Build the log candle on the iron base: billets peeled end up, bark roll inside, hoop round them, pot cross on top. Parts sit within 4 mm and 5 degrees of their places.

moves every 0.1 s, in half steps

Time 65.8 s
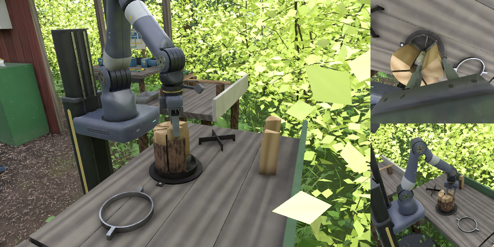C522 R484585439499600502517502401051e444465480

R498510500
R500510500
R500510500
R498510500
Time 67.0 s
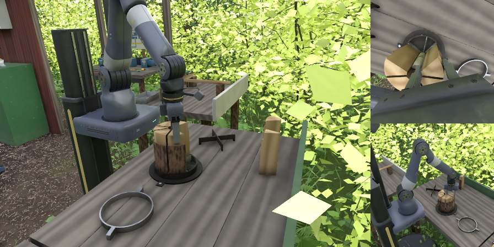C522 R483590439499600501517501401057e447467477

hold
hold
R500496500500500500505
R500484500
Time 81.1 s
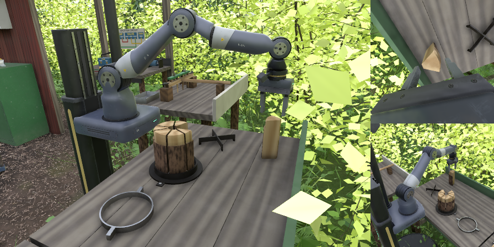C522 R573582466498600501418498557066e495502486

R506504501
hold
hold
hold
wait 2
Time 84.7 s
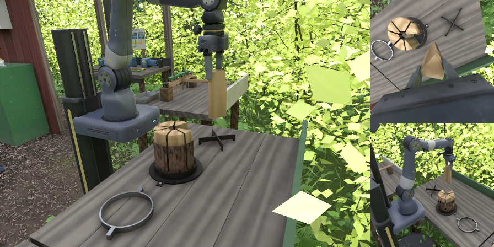C522 R515543455500600501566500575051e446463493

R415496484500574500500
R417498485500574500500
R425506487500568502500
R435512489500558502500
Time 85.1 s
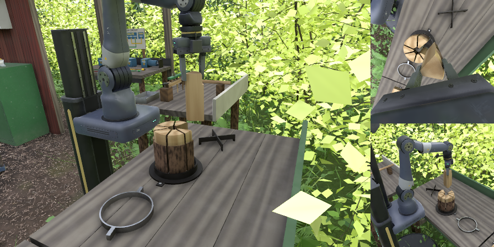C522 R498544452499600501595501531051e434460497

R457514492500540500500
R476512496500522500500
R490506498
hold
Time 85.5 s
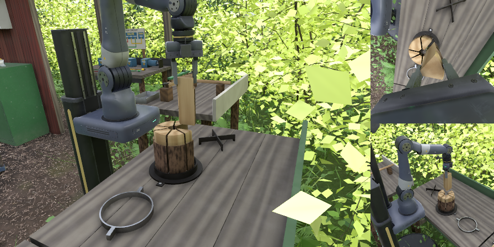C522 R493547451499600501599501517051e431459498

R500498500
hold
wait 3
R500500500
hold
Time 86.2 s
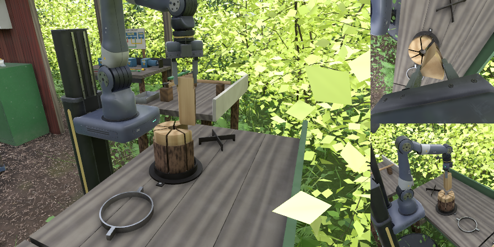C522 R494547451499600501599501517051e431459498

hold
hold
R496502499500502498500
R494512499
R496532499
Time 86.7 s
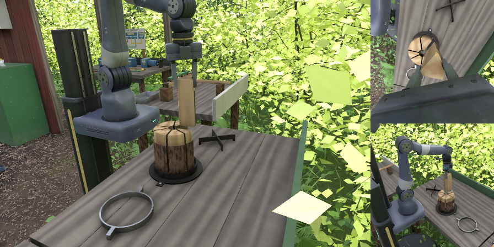C522 R493549451500600501599500516051e431459498

R498554501
R498572500
R498584500
R500588500
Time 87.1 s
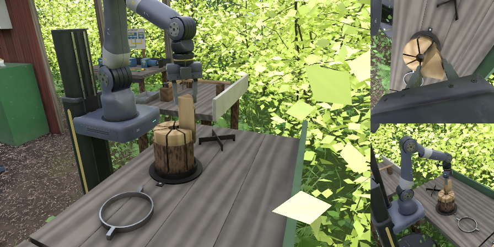C522 R493566451500600501599500516051e437461494

R500586502
R498578501
R498562500
R498538500
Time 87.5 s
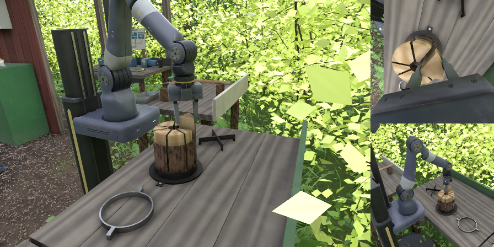C522 R493580451500600501599500516051e445464487

R500516502
R500504502
hold
R498498500
hold
R498498500
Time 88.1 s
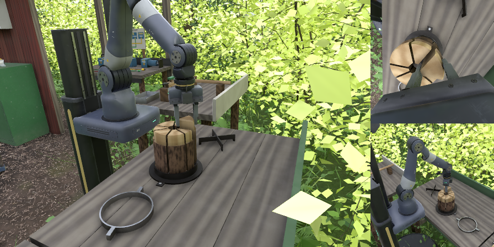C522 R493583451500600501599500516051e446464486

R496500499
R494502499
R494502499
R494502499
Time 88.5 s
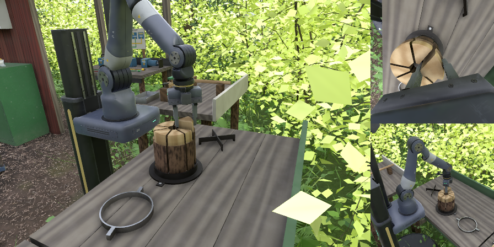C522 R492584451500600501599500516051e446464486

R496506499
R498510500
R498510500
R498508500
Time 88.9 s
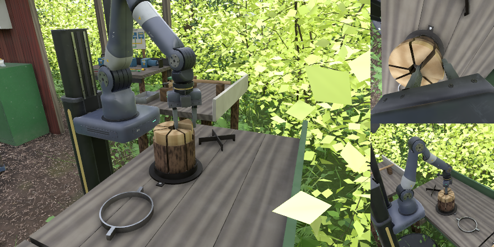C522 R492586451500600501599500516051e447465485

R500508500
R500510500
R498510501
R498508501
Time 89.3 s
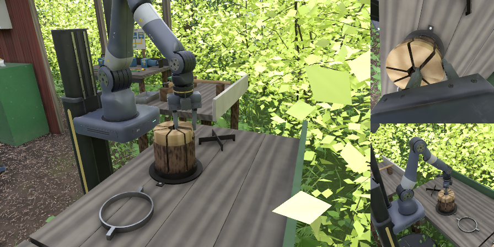C522 R492588451500600501599500516051e449466484

R500508500
R500508500
R498504500
hold
hold
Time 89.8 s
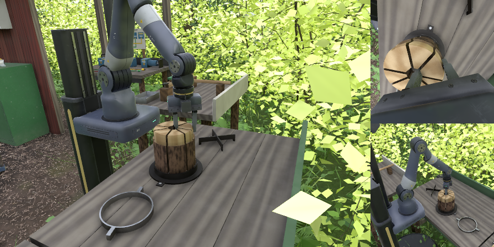C522 R492590451500600501599500516051e450466483

R500500500500500502510
hold
hold
hold
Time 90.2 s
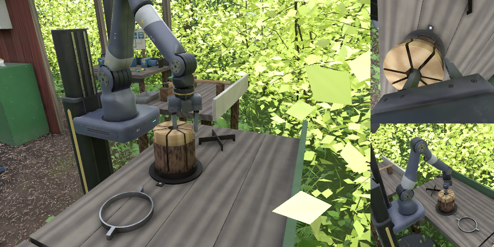C522 R492590451499600501599501516061e450467483

R498490500
R498474500
R495452497499492498500
R490430491498480500500
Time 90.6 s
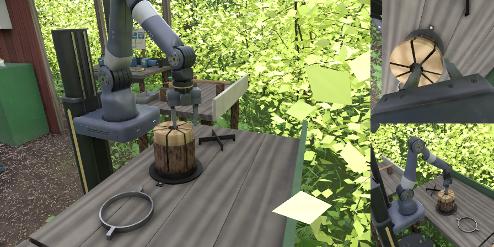C522 R491583450500600500598500520061e447465486

R480436481498460500500
R470464470498438501500
R464490463496426501491
R463498458493422503500
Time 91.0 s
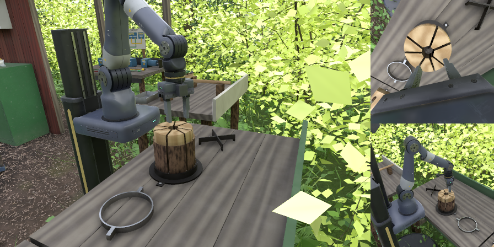C522 R486576445500600498582501557057e439462489

R461500458493420503500
R460500460495418505500
R458500459494416507500
R460500460494418507500
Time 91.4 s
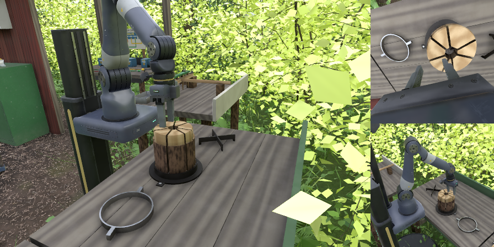C522 R477576434500600494527506596052e437462487

R460500460494418507500
R460500460494418509500
R458508459493416511500
R458522459493418511500
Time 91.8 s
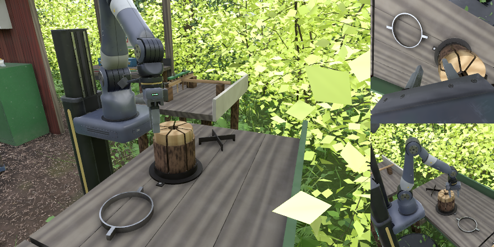C522 R468577426499599490466509594052e435462484

R460548460495418513500
R458578459496416516500
R460598460496418516500
R460606460496420516500
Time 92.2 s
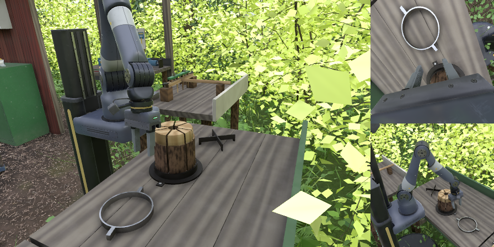C522 R459595417497599486417505556052e439467471

R465606467497430514500
R475600476498448510500
R487580487499468506500
R495550495
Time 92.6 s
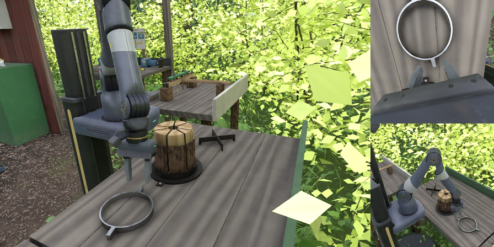C522 R455614412495599485403499525052e443479453

R498522500
R500506500
hold
hold
hold
